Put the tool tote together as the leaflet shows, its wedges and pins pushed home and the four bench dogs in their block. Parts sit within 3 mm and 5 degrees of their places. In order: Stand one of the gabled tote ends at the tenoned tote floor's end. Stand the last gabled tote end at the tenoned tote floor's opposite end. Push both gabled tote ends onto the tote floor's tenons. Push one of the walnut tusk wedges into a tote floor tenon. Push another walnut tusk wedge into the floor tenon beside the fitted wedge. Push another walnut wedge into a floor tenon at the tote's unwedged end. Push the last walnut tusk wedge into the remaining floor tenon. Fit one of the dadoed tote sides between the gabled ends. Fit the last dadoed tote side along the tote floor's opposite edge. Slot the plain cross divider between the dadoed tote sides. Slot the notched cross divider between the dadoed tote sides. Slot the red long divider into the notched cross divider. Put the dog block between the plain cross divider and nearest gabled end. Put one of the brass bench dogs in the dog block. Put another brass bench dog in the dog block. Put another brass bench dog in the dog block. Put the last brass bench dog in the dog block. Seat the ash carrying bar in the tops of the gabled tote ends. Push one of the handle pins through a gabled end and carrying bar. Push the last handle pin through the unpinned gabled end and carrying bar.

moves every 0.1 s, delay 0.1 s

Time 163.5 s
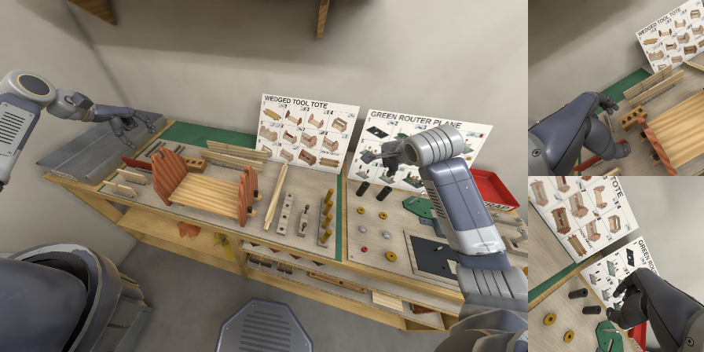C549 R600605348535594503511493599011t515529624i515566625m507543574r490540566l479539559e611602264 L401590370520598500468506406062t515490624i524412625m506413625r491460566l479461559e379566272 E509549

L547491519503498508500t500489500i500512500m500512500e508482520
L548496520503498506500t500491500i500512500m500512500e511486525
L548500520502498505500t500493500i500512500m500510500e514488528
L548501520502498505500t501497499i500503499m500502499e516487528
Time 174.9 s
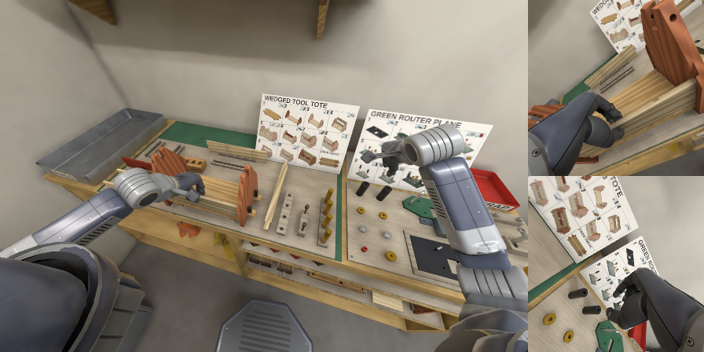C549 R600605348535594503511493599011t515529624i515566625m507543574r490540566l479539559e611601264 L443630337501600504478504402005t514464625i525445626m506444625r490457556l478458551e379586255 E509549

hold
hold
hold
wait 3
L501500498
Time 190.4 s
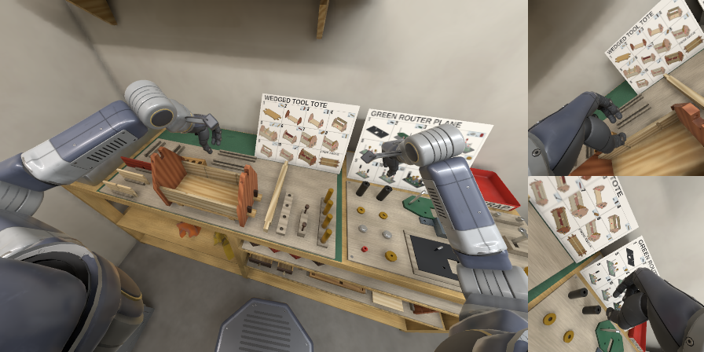C549 R600605348535594503511493599011t515529624i515566625m507543574r490540566l479539559e611601264 L459590361502600508472509404025t515473625i524433625m506433625r490460566l479461559e386563289 E509549

L502486496e504489504
Le502497502
L500499499
hold
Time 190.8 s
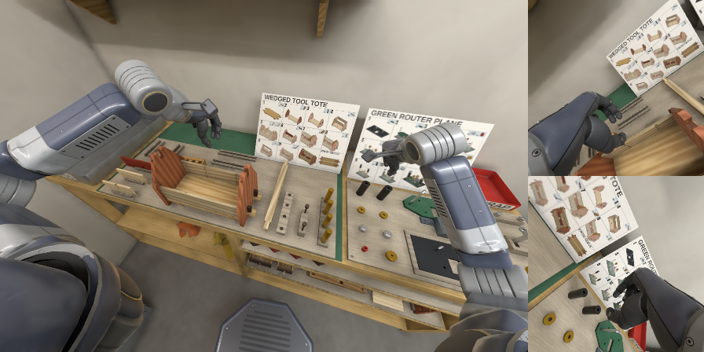C549 R600604348535594503511493599011t515529624i515566625m507543574r490540566l479539559e611601264 L460585360502600507472507404025t515473625i524433625m506433625r490460566l479461559e387558290 E509549

B500501500
B498506497
L499500499 B493515492
B489527487
R495497497500500500500 B485537482
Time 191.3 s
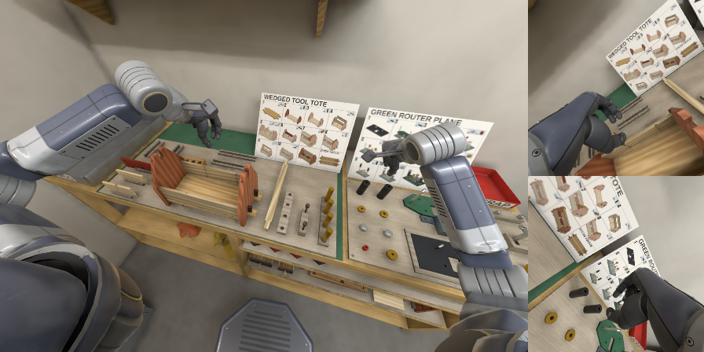C549 R599605348535594503511493599011t515529624i515566625m507543574r490540566l479539559e609601264 L460585359501600507472507404025t515473625i524433625m506433625r490460566l479461559e385558290 E509549

B481545478
B479552475
B478557472
B477559471
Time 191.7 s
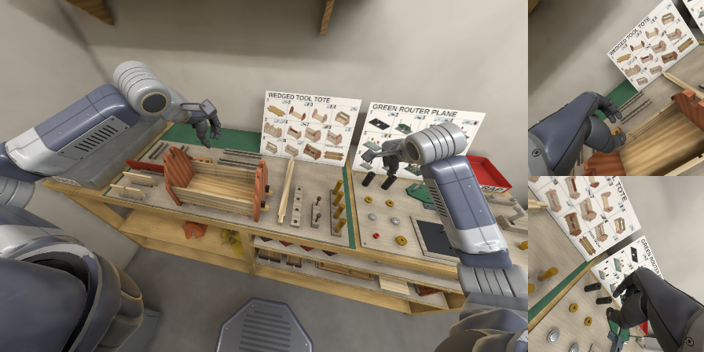C549 R599604348535594503511493599011t515529624i515566625m507543574r490540566l479539559e610601265 L460585359502600507472507404025t515473625i524433625m506433625r490460566l479461559e386558290 E509549

B476559471
B477557472
B479553474
B481547477
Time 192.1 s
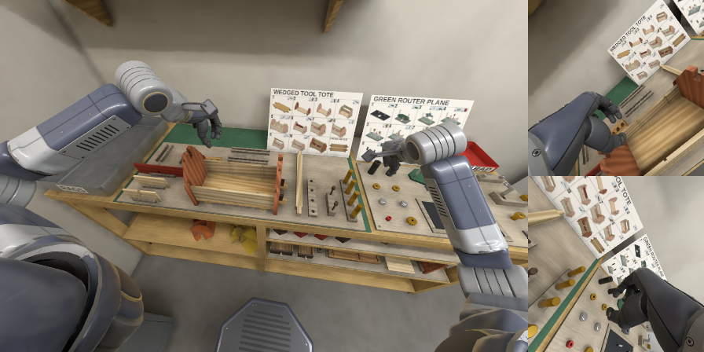C549 R600604348535594503511493599011t515529624i515566625m507543574r490540566l479539559e611601264 L460585360502600507472507404025t515473625i524433625m506433625r490460566l479461559e387558290 E509549

B484539481
B488530485
B492519490
B496508496
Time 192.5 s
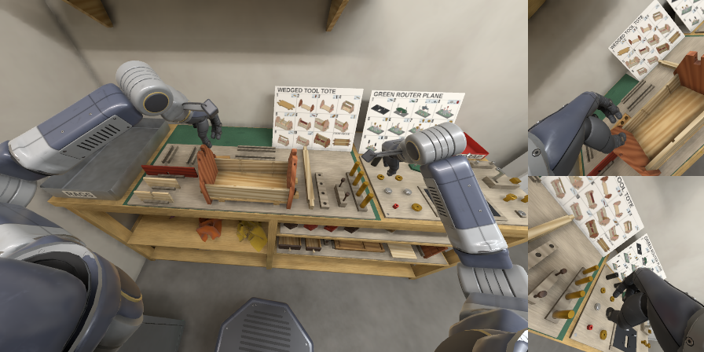C549 R600604349535594503511493599011t515529624i515566625m507543574r490540566l479539559e612601265 L461585360502600507472508404025t515473625i524433625m506433625r490460566l479461559e389558291 E509549

hold
hold
hold
hold
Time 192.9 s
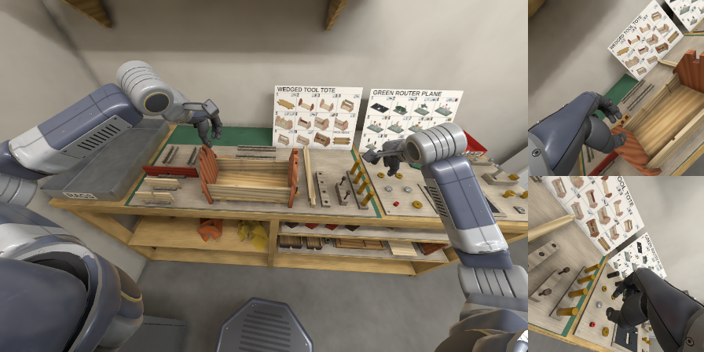C549 R600605348535594503511493599011t515529624i515566625m507543574r490540566l479539559e610601264 L460585360502600507472507404025t515473625i524433625m506433625r490460566l479461559e387558291 E509549

hold
hold
hold
hold
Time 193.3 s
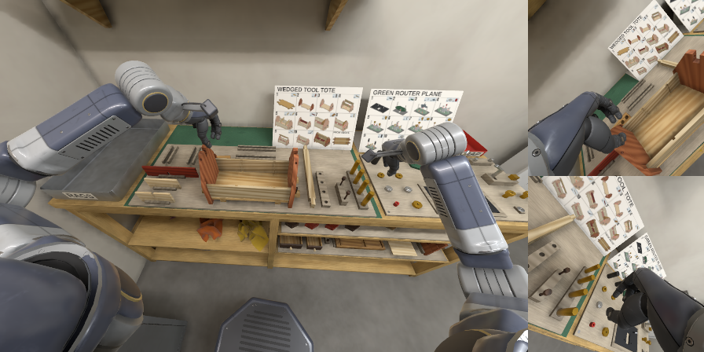C549 R600604348535594503511493599011t515529624i515566625m507543574r490540566l479539559e611601264 L460585360502600507472507404025t515473625i524433625m506433625r490460566l479461559e387558290 E509549

R492502498502497502500 L513500502500499500500t500498500i500501500m500501501
R482504497504493504500 L523502505499497500500t501495499i500502500m500501500r500500499
R474507497506489506500 L520503506498496500500t500499500i500501500m500499500r499500500
R469509496507487508500 L508502506499496500500m500501500
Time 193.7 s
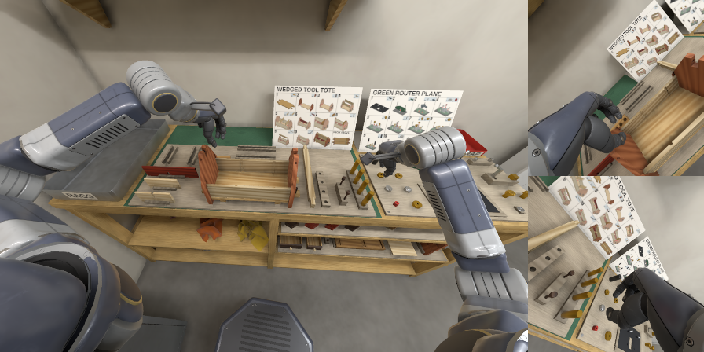C549 R596605348532595507506491599011t515529624i515566625m507543574r490540566l479539559e610603263 L465586361502600506474507404022t515472624i524434625m506434625r490460566l479461559e390557295 E509549

R466509495507486508500 L483502504499496501500
R466509495507486508500 L459502502498495501500m500501500e484504480
R465509496507486508500 L447502500498495500500r501500500e479505471
R466509496507486509500e487519483 L446502500499496500500e481508470
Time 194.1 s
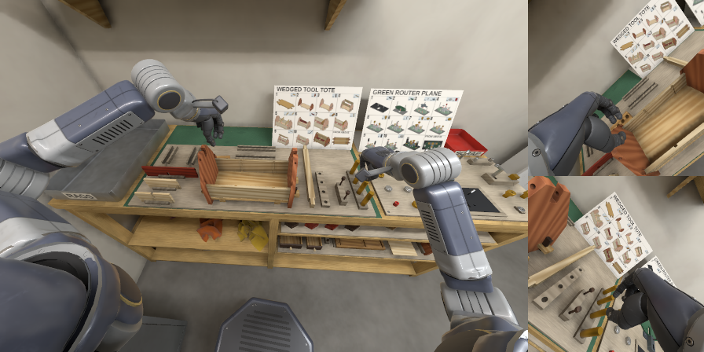C549 R581610347518596522487480597011t515529624i515566625m507543574r490540566l479539559e604613256 L459587363500600504481504402022t515472625i524435625m506435625r489460566l479461559e389557293 E509549

R467510497507486509500e485518483 L447503501499496500500e484510472
R468510497508487508500e483518483 L448504502498496500500e487510475
R468510497507487508500 L449510502498496500500e489511477
R470510497507487508500 L451517501499496501500
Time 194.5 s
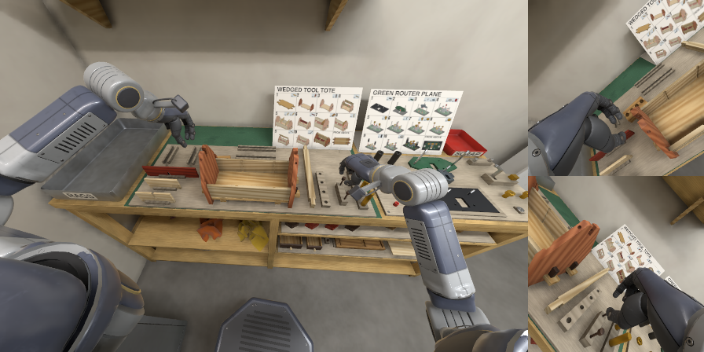C549 R565614347500594534471467590011t515529624i515566625m507543574r490540566l479539559e598621249 L435589364501600501487501401022t515472625i524435625m506435625r490460566l479461559e382561280 E509549

R476508497506489507500 L456526501499497501500
R484505498504493505500 L461533501499498500500
R492503499 L464538501500498500500e497523482
R498501499500499501500 L466540501500498501500e499520485
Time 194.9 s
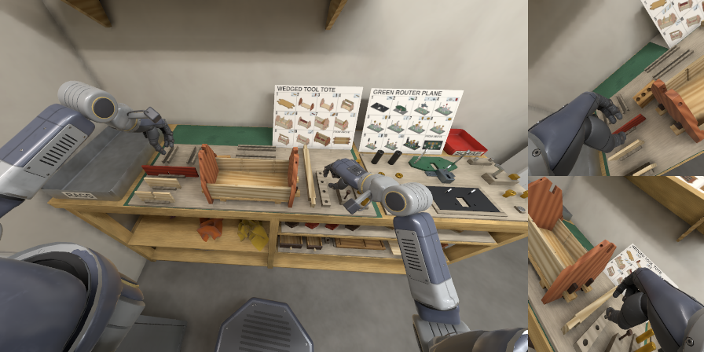C549 R554617346485590541461457581011t515529624i515566625m507543574r490540566l479539559e592626244 L416599365500600499491499400022t515472625i524435625m506435625r490460566l479461559e379569272 E509549

L466540501500498501500e501520489
L467540501500498500500e502521490
L473540500
L480540500500499501500
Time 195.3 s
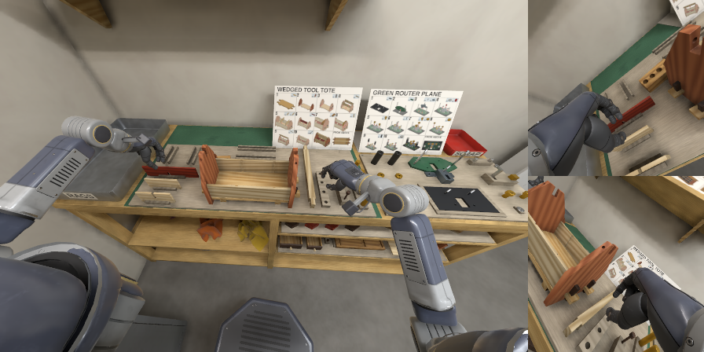C549 R553618346484590541460456581011t515529624i515566625m507543574r490540566l479539559e591627244 L400618366500600499494499400022t515472625i524434625m506435625r490460566l479461559e379579265 E509549

L490533499
L498524499
L501512499
hold
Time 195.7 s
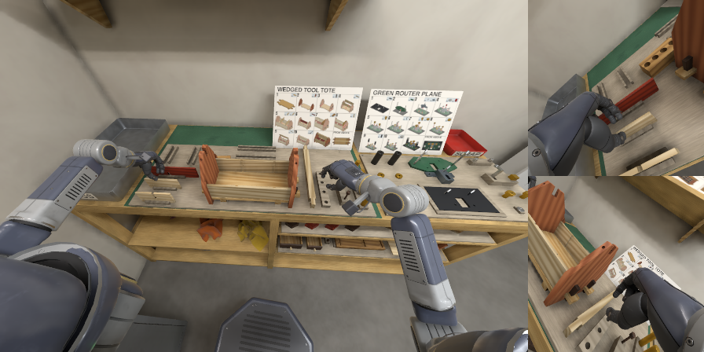C549 R553618346484590541461456581011t515529624i515566625m507543574r490540566l479539559e591627243 L395633366500600498495498400022t515472625i524434625m506435625r490460566l479461559e381587263 E509549

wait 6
L501499499
hold
hold
L501508498e500501500
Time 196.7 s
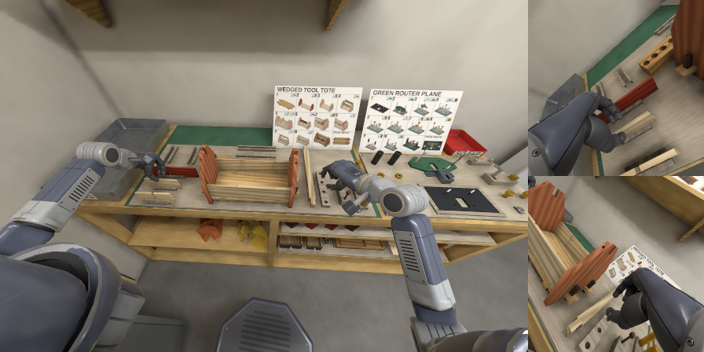C549 R553618346484590541461456581011t515529624i515566625m507543574r490540566l479539559e591627244 L395634366500600499495499400022t515472625i524434625m506435625r490460566l479461559e381587263 E509549

L501516498
L500517499
L500515498
L500508498
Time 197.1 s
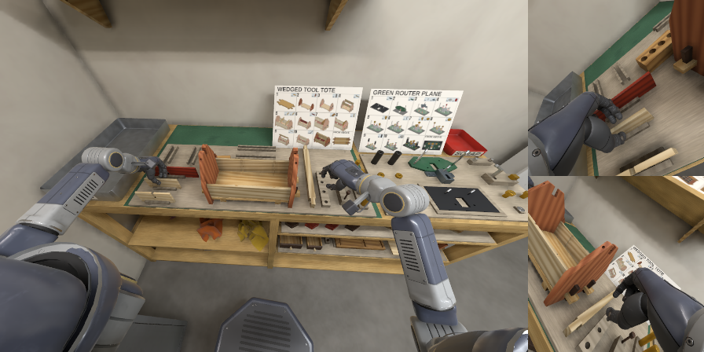C549 R553618346484590541461456581011t515529624i515566625m507543574r490540566l479539559e591626244 L395639366500600498495498400022t515472625i524434625m506435625r490460566l479461559e382589263 E509549

L500502499
hold
Lt500495500i500504500m500504500
Lt500494500i500505500m500505500
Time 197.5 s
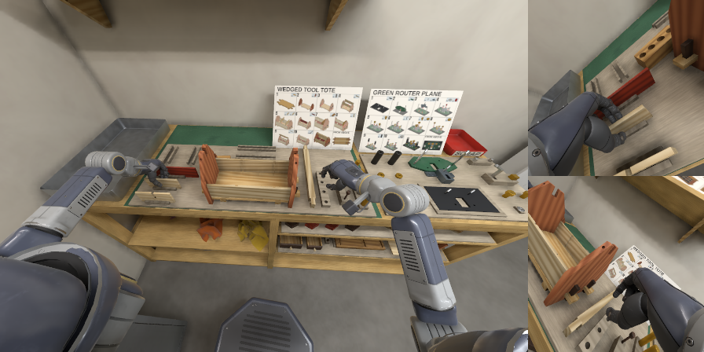C549 R553618346484590541461456581011t515529624i515566625m507543574r490540566l479539559e591627244 L395642366500600498495498400022t515472625i524435625m506435625r490460566l479461559e382591263 E509549

Li500505500m500505500
Lt500495500i500505500m500505500
Lt500495500i500505500m500505500
Lt500495500i500506500m500505500
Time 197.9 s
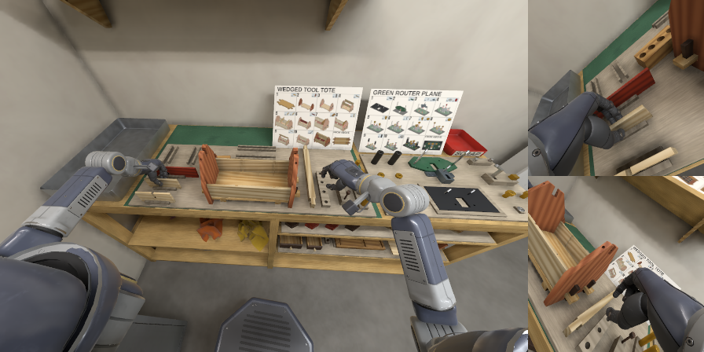C549 R553618346484590541461456581011t515529624i515566625m507543574r490540566l479539559e591627244 L395642366500600498495498400009t515465625i524441626m506441625r490460566l479461559e382591263 E509549

Lt500495500i500506500m500505500
Lt500496498i499502499m500502499
Lt501489496i498504498m499504498r500500498l500500499
Lt502482493i498506497m499506496r500500497l500500497
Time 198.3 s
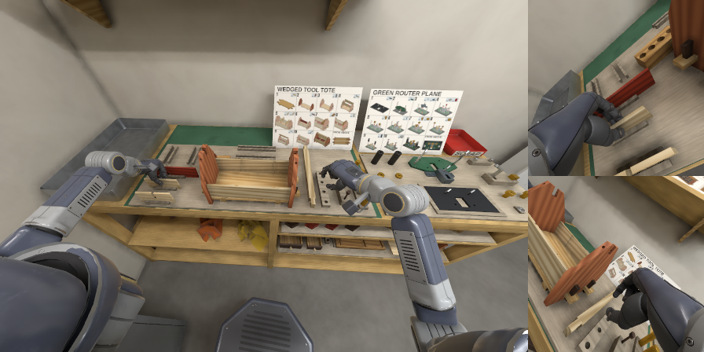C549 R553618346484590541461456581011t515529624i515566625m507543574r490540566l479539559e591627244 L395642366500600499495499400005t515464625i524444626m507444626r490460566l479461559e382591263 E509549

Lt502482493i498508497m499507496
Li499509497m500508496r500500497l501500497
Lr500500497l501499498
Ll501499498
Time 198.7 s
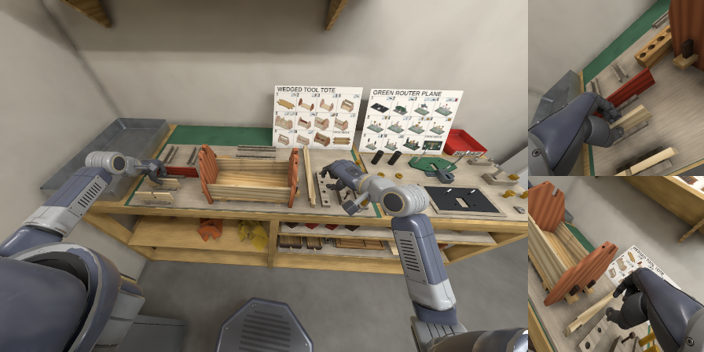C549 R553618346484590541461456581011t515529624i515566625m507543574r490540566l479539559e591627244 L395642366500600499495498400003t515462624i524444626m506444625r491460562l479461556e382591263 E509549

Lr500500497l500500498
L501497499
L501486499r499500497l500500498
L501472499
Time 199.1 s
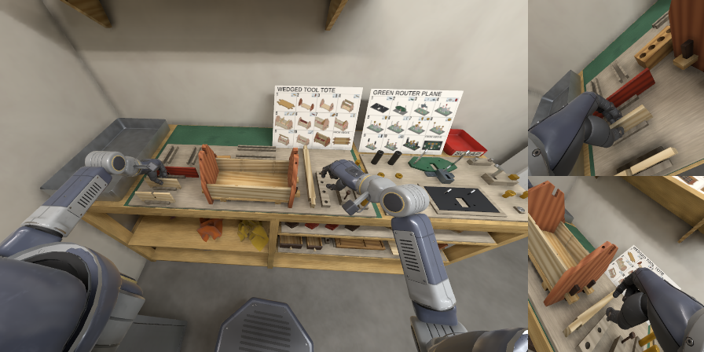C549 R553618346484590541461456581011t515529624i515566625m507543574r490540566l479539559e591626244 L395641365500600498495498400003t515462624i525444626m507444625r491460559l479460554e382591263 E509549

L501459498e493479502
L501449498r500499499l500499499e492473503
L501445499e493472505
L504445499501501499500e495474507
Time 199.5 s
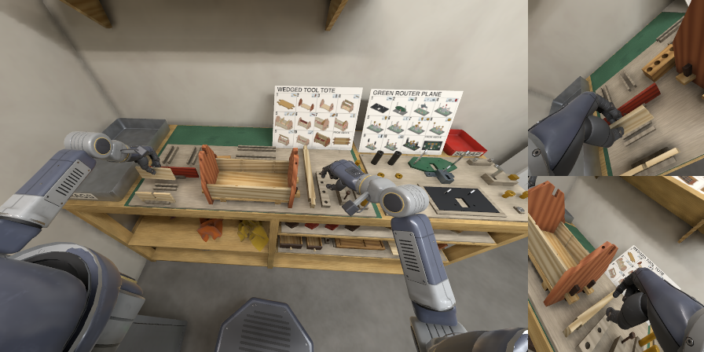C549 R553618346484590541461456581011t515529624i515566625m507543574r490540566l479539559e591627244 L395623365499600499495499400003t515462624i525444626m507444625r490460557l478459552e380583263 E509549

L512448496502505498500r500499499l500499499e496477504
L522452493502510498500e497481502
L531459491503514497500e499489503
L537466489504516496500i497509496r500498499e500496503
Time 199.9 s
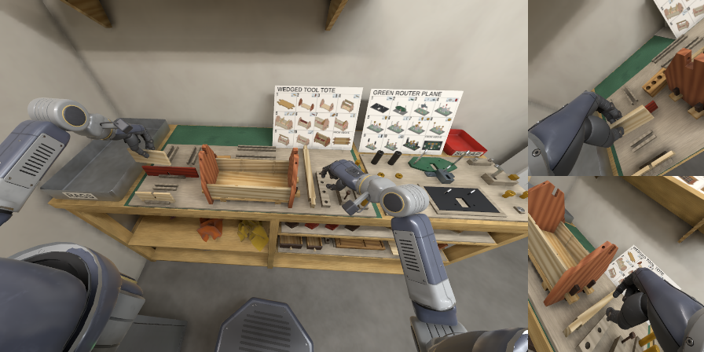C549 R553618346484590541461456581011t515529624i515566625m507543574r490540566l479539559e591627244 L401601364502600502485502401003t515462624i525444626m507444625r490459556l478458551e378572265 E509549

L539471489504517495500e501500505
L539474489504518495500e501501505
L539476490505518495500e502500508
L538478491505518495500
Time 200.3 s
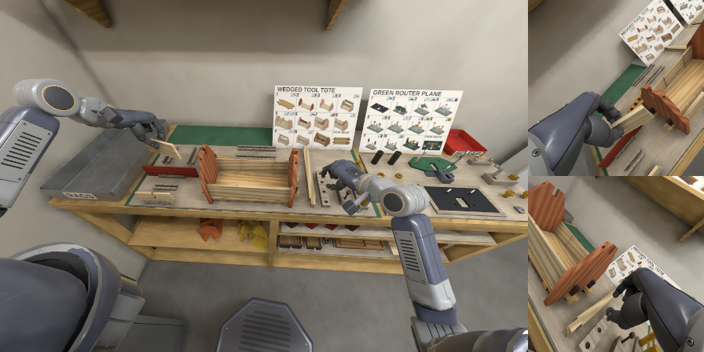C549 R553618346484590541461456581011t515529624i515566625m507543574r490540566l479539559e591626244 L419588360510599507460510409003t515462624i523444625m507444625r490457556l478458551e378571266 E509549

L537482493504518495500
L536487496504518495500
L535492499505518495500
L533496501505518495500e508509518
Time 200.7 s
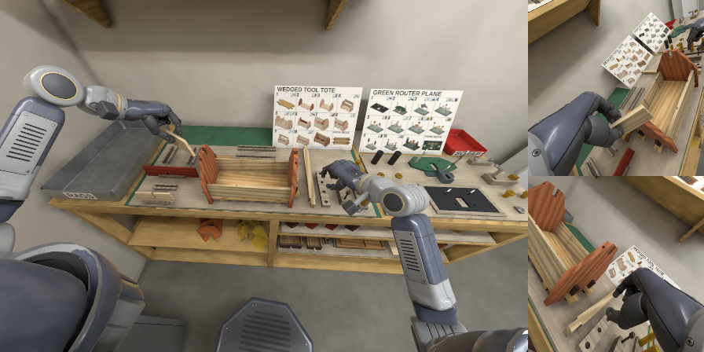C549 R553618346484590541461456581011t515529624i515566625m507543574r490540566l479539559e591627244 L435581358519598510438520424003t515462624i523444625m507444625r490457556l478458551e380574272 E509549

L532497501505517495500
L532498502505517495500
L533499502505518496500
L534500502505518496500
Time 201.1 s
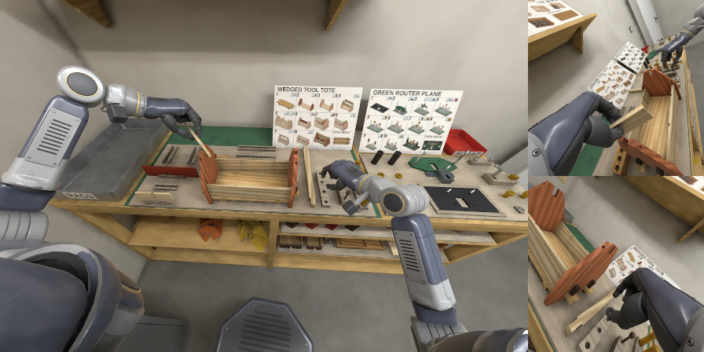C549 R553618346484590541461456581011t515529624i515566625m507543574r490540566l479539559e591627244 L449581359529595511422530445003t515462624i523444625m507444625r490457556l478458551e384578281 E509549

L538504502505517495500e516509523
L542510502504517495500e518510523
L545517502504515496500
L546523502504514496500
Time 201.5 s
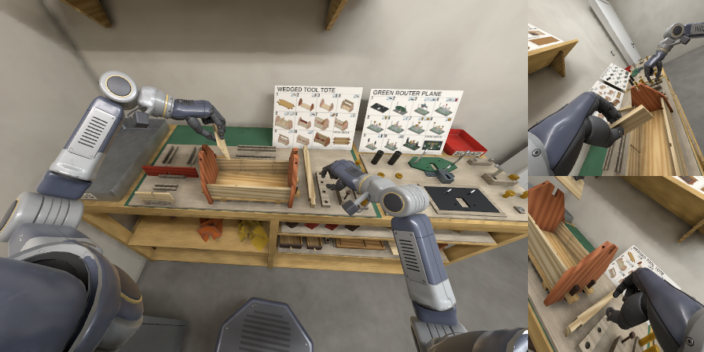C549 R553618346484590541461456581011t515529624i515566625m507543574r490540566l479539559e591627244 L467584361538592508413538470003t515462624i523444625m507444625r490457556l478458551e391582291 E509549

L547526502504513497500
L547527501504512497500e525513519
L546527501504511497500
L545527501503511496500
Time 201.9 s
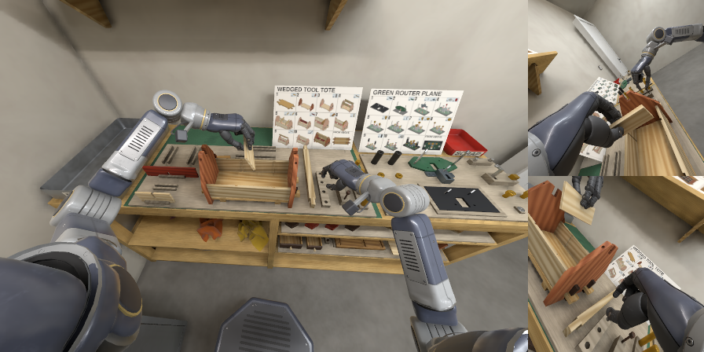C549 R553618346484590541461456581011t515529624i515566625m507543574r490540566l479539559e591627243 L488596362543590505411544489003t515462624i523444625m507444625r490457556l478458551e402590300 E509549

L540528501503510497500
L532528501503508498500
L518525500502505499500e514509504
L506521499e506507499
